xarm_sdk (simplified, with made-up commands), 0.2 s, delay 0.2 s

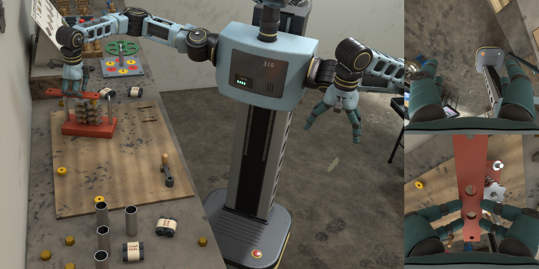R 350 -578 196, 0 0 -100, -96 -29 0, 24, tips 19 -20 108, 19 20 109, -19 20 108, -19 -20 109. L 376 292 364, 0 0 -100, 0 -100 0, 112, tips 19 66 131, 19 -66 131, -19 -66 131, -19 66 131. Base. Camera 1447 324 1051, -75 -29 -59, -40 92 6
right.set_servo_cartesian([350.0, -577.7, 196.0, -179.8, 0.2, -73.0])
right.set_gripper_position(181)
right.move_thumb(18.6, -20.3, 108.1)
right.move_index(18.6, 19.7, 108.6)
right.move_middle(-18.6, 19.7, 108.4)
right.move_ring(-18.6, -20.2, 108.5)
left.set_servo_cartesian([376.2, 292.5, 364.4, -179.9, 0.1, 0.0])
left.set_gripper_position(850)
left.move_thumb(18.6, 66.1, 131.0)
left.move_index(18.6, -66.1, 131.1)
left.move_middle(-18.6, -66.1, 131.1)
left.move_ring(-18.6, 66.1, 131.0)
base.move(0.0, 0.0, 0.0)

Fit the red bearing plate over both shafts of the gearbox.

right.set_servo_cartesian([340.4, -584.7, 205.4, -180.0, 0.3, -69.7])
right.set_gripper_position(68)
right.move_thumb(18.6, -8.4, 100.1)
right.move_index(18.6, 1.7, 95.2)
right.move_middle(-18.6, 1.8, 95.3)
right.move_ring(-18.6, -2.3, 95.5)
left.set_servo_cartesian([376.2, 292.9, 364.3, -179.9, 0.1, 0.0])
base.move(0.1, 0.1, 0.0)
